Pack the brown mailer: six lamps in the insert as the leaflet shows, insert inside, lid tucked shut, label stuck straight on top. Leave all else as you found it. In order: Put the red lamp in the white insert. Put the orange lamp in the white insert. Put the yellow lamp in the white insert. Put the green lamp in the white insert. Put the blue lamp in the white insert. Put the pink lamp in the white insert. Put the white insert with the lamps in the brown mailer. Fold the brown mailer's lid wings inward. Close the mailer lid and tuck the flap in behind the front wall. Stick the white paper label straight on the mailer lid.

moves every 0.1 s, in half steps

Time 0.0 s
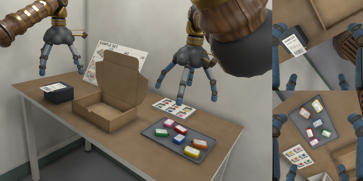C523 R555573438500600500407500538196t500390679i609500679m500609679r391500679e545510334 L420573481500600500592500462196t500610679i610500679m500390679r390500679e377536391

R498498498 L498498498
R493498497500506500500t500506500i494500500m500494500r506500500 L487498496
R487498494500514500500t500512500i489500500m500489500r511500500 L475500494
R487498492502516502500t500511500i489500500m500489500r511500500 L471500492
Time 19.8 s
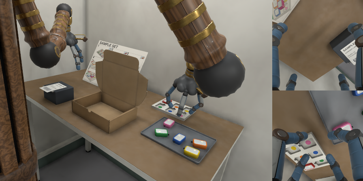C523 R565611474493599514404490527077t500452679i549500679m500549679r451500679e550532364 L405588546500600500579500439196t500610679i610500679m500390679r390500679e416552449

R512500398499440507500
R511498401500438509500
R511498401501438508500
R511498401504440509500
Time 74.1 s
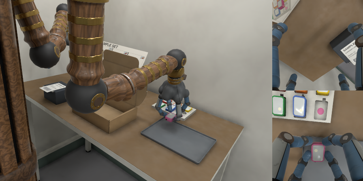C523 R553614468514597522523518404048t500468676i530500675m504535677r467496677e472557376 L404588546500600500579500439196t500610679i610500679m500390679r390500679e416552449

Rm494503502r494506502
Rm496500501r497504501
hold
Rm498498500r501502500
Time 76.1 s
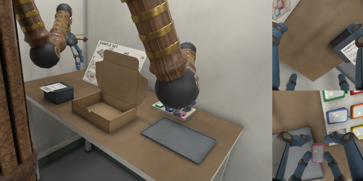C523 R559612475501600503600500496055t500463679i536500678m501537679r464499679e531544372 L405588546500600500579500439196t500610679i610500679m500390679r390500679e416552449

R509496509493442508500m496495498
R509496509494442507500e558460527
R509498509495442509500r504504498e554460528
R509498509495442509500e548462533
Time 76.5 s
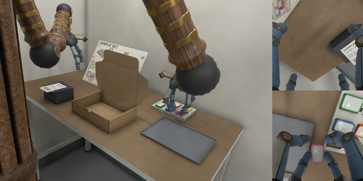C523 R561612477496600496591506540055t500463679i536500678m501537679r463499679e544536377 L405588546500600500579500439196t500610679i610500679m500390679r390500679e416552449

R507498510496442511500e542462536
R507498510496442511500m496495499e539462537
R507500510497442512500m495495499e533464540
R507500510498442514500r504504499e529466540
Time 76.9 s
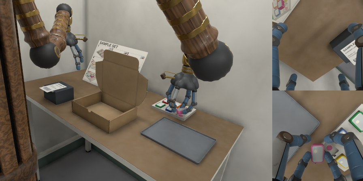C523 R562612479491599489564514576055t500463679i536500678m500538679r463499679e552528385 L405588546500600500579500439196t500610679i610500679m500390679r390500679e416552449

R508500512499442513500e525466541
R509500511499442513500m496494498r504505499e520466544
R509500509500444515500r505505498e516466545
R507502510500446515500
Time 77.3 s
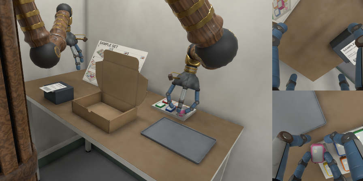C523 R564613482486597483523520595055t500463679i536500678m500538679r462500679e556521393 L405588546500600500579500439196t500610679i610500679m500390679r390500679e416552449

R508502512502448514500m496493498
R508502512502456514500r506504498
R509500509501470508500
R505500506502484504500m496493497
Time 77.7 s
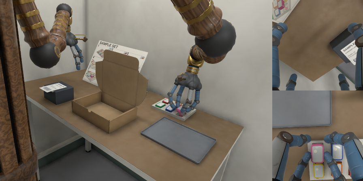C523 R566614484482596478489520597055t500463679i536500678m500537679r462500679e557516401 L405588546500600500579500439196t500610679i610500679m500390679r390500679e416552449

R501498502
R499498498500500500500
Rr507505497
hold
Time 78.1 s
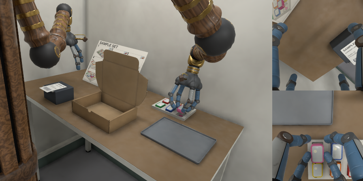C523 R567614485482596478486520597054t500463679i536500678m500537679r462500679e557516402 L405588546500600500579500439196t500610679i610500679m500390679r390500679e416552449

hold
R497504499
R497510499499502498500
R498514501r507505498
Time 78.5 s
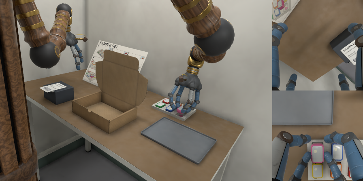C523 R567615485482596478487520597054t500463679i536500678m500537679r463500679e557516403 L405588546500600500579500439196t500610679i610500679m500390679r390500679e416552449

R498514501499502498500
R498512501
R499508498r508505497
R499506498
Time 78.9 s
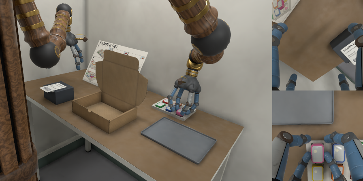C523 R567618485483596477488521597054t500463679i536500678m500537679r462500679e555517405 L405588546500600500579500439196t500610679i610500679m500390679r390500679e416552449

R499506498
R497504499
R497502499
R497502499m495494497
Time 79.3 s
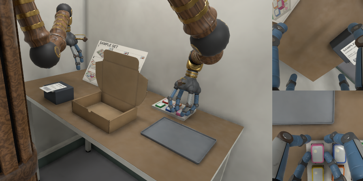C523 R567620485483596478488521597054t500463679i536500678m501536679r463500679e555517405 L405588546500600500579500439196t500610679i610500679m500390679r390500679e416552449

hold
Rr508506498
hold
Rt500498500i503500500m494497498r505506498
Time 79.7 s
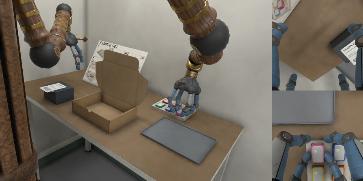C523 R567620485483596478488520597054t500463679i536500678m501537678r464499679e555517405 L405588546500600500579500439196t500610679i610500679m500390679r390500679e416552449

R496500495
Rt500497500i504500501m494499499r502506498
R495498494m494499499r502506498
R495498494t500496500i504500500m495501499r499506498
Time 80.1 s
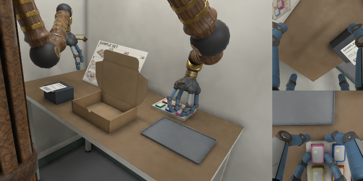C523 R567620485483596478488520597058t500460679i540500679m499538678r462500678e555517404 L405588546500600500579500439196t500610679i610500679m500390679r390500679e416552449

R496498495t500497500m496501500r499505499
R496498495t500496500i504500500m497503500r498504499
R497496497m498503500r498502500
R498492496m499503500
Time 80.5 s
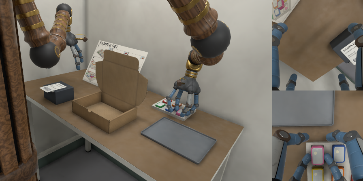C523 R566619484483596478488520597067t500456679i544500679m497542678r457504678e555518404 L405588546500600500579500439196t500610679i610500679m500390679r390500679e416552449

R499482498m500503500r499500500
R496472502501506497500r499499500e511490500
R493466508501514493500m502501501r499498501
R489466514504524489500m503500501r499497501
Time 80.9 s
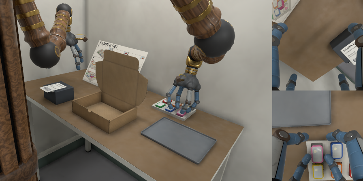C523 R565614485484597479493520598070t500455679i544500679m497545678r456503678e557517401 L405588546500600500579500439196t500610679i610500679m500390679r390500679e416552449

R483476521506538484500r499497501
R479486527507550482500
R476492530512554482500r500499500
R478494529513554481500e484524488
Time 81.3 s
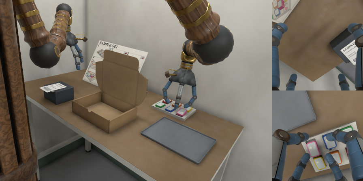C523 R562611492492599490530512595070t500455679i544500679m500545679r455500679e555521397 L405588546500600500579500439196t500610679i610500679m500390679r390500679e416552449

R478494529512550484500e483520492
R481494526512542488500
R484496518508530494500
R490496511505516496500
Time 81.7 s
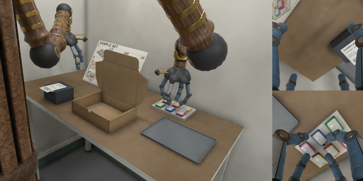C523 R558610498499600499559502581070t500455679i544500679m500545679r455500679e551526395 L404588546500600500579500439196t500610679i610500679m500390679r390500679e416552449

hold
hold
hold
hold
Rt500490502i510500502m500510502r490500502
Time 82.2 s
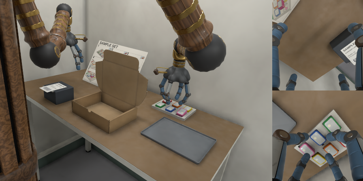C523 R558610498500600500561500579070t500455679i544500679m500545679r455500679e550526395 L405588546500600500579500439196t500610679i610500679m500390679r390500679e416552449

Rt500462503i539500503m500538503r462500503
Rt500432494i567500495m500567495r433500495
Rt500428482i576500483m500569487r431500487
Rt500448479i559500479m500559479r441500479
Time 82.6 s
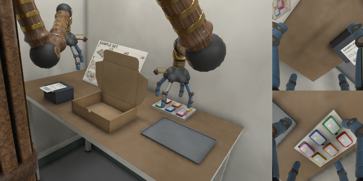C523 R558610498500600500561500579195t500390675i606500678m500605678r396500678e550526395 L405588546500600500579500439196t500610679i610500679m500390679r390500679e416552449

Rt500473485
hold
hold
Rt500493494
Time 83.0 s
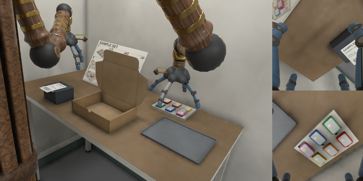C523 R558610498500600500561500579196t500364662i638500662m500638662r362500662e550526395 L405588546500600500579500439196t500610679i610500679m500390679r390500679e416552449

Rt500498497
Rt500500499
R498498496t500509507i495500502m500495502r504500502
R500500489t500514511i489500505m500489505r511500505
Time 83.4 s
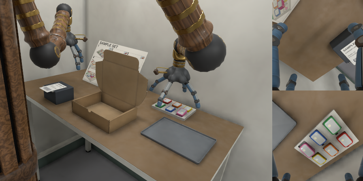C523 R558610498500600500561500579196t500367663i635500663m500635663r364500663e550526395 L405588546500600500579500439196t500610679i610500679m500390679r390500679e416552449

R499500478498502501500t500512510i488500507m500488507r512500507
R499500468495502504500t500511508i488500508m500488508r512500508
R500500461495500504500t500508506i488500508m500488508r511500508
R502502460495500504500t500499499i496500502m500496502r504500502
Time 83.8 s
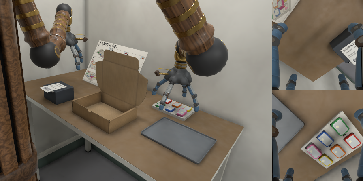C523 R558610492498600498561503579196t500380673i622500671m500622671r377500671e550528390 L404588546500600500579500439196t500610679i610500679m500390679r390500679e416552449

R501502458495500504500t500497498i499500501m500499501r502500501
R499502459494500505500t500502501i497500502m500497502r504500502e505500482
R500502461493500503500t500502501i497500502m500497502
R502500460493500503500t500501500i499500500m500499500r500500501
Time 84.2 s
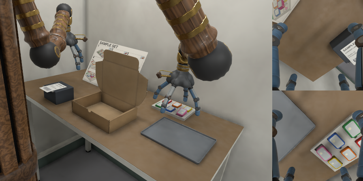C523 R558611483495600494561508579196t500381673i619500674m500619674r382500674e551529384 L405588546500600500579500439196t500610679i610500679m500390679r390500679e416552449

R500502461495500504500t500499500i499500500m501500500r499500500
R500500470497500503500t500503501i495500502m500495502r504500501
R499500478496500502500t500502502i498500502m500498502r503500502
Rt500502501i500500501m500499501r504500502
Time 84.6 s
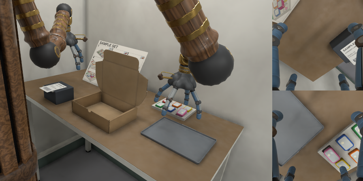C523 R559611476493599491561511578196t500382674i616500675m500616675r384500675e550531380 L405588546500600500579500439196t500610679i610500679m500390679r390500679e416552449

Ri503500499m500502499r498500499
R497498499t500501501i501500500m500501500r499500500
Rt500501501m500500501
Ri499500500m500499500
R498504496i499500500m500499500
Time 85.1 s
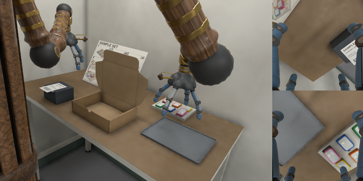C523 R559611476493599490561512578196t500383675i618500675m500618675r383500675e550531380 L405588546500600500579500439196t500610679i610500679m500390679r390500679e416552449

R497510497
R497516497
R497518497
R497514497
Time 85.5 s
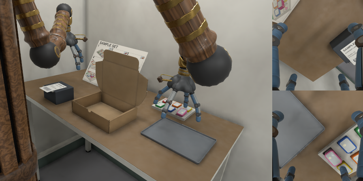C523 R558615476493599490561512578196t500383675i617500675m500616675r383500675e549531380 L405588546500600500579500439196t500610679i610500679m500390679r390500679e416552449

R497508497
R496504495
R495500494
R492498493
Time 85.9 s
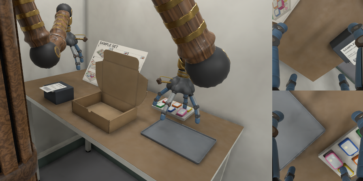C523 R558616475493599490561512578196t500383675i617500675m500617675r383500675e548532379 L405588546500600500579500439196t500610679i610500679m500390679r390500679e416552449

R491498491
R491498489e502498495
R491498489
R493498490
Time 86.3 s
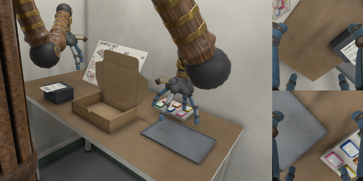C523 R556616473493599491561512578196t500383675i617500675m500617675r383500675e548533377 L405588546500600500579500439196t500610679i610500679m500390679r390500679e416552449

R493496494
R495488498
R497484503
R501484517502500499500
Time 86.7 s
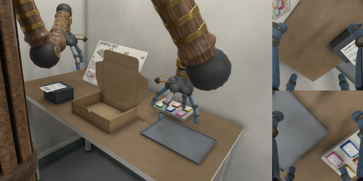C523 R555615473493599491561512578196t500383675i617500675m500617675r383500675e548533376 L405588546500600500579500439196t500610679i610500679m500390679r390500679e416552449

R502488534504500498500
R507498550505500496500
R510504561506500495500
R512508565506500495500
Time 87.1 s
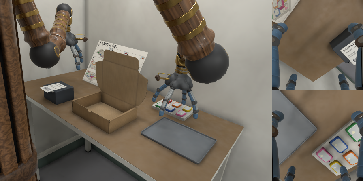C523 R557614481495600493561509579196t500383675i617500675m500617675r383500675e549530385 L405588546500600500579500439196t500610679i610500679m500390679r390500679e416552449

R512508565506500495500e506478558
R512506565508500494500e506478557
R509506559508500494500e501482552
R508504547506500495500e496486541
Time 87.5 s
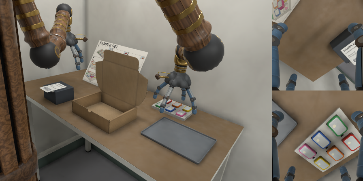C523 R559616496498600497561504579196t500383675i617500675m500617675r383500675e550526397 L405588546500600500579500439196t500610679i610500679m500390679r390500679e416552449

R505502531506500495500e495490528
R501500513
hold
R499498498
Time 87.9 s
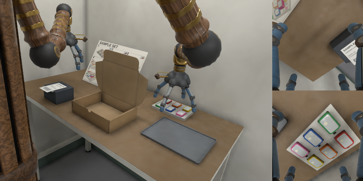C523 R561617502500600500562500579196t500383675i617500675m500617675r383500675e549525401 L404588546500600500579500439196t500610679i610500679m500390679r390500679e416552449

hold
R499500498
R499506498
R499512498
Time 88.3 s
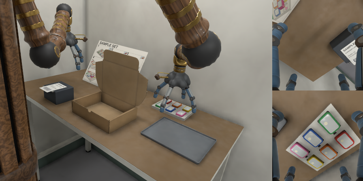C523 R561617502500600500562500579196t500383675i617500675m500617675r383500675e549525401 L404588546500600500579500439196t500610679i610500679m500390679r390500679e416552449

R499516498
R499520498
R498524496
R498522496
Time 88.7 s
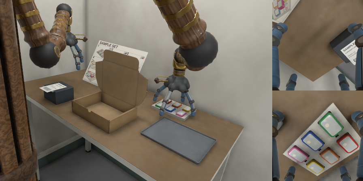C523 R561623502500600500562500579196t500383675i617500675m500617675r383500675e547526402 L404588546500600500579500439196t500610679i610500679m500390679r390500679e416552449

R499516498
R497510499
hold
R499498498500500500500
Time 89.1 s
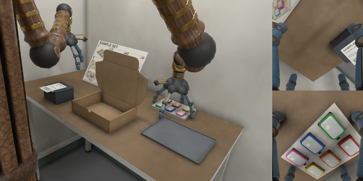C523 R560625502500600500562500579196t500383675i617500675m500617675r383500675e546526402 L404588546500600500579500439196t500610679i610500679m500390679r390500679e416552449

hold
Rt500504502i497500502m500497502r506500503
Rt500510504i491500504m500491504r512500504
Rt500511503i489500504m500489504r514500503
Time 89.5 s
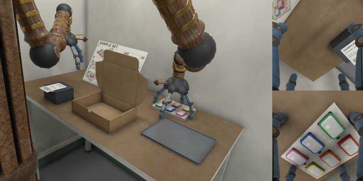C523 R561625502500600500562500579196t500390678i612500677m500612677r391500678e546526402 L404588546500600500579500439196t500610679i610500679m500390679r390500679e416552449

Rt500509502i489500503m500489503r511500502
Ri496500501m500493501r502500500
Ri498500501m500495500r500500501
Rt500503500m500501500
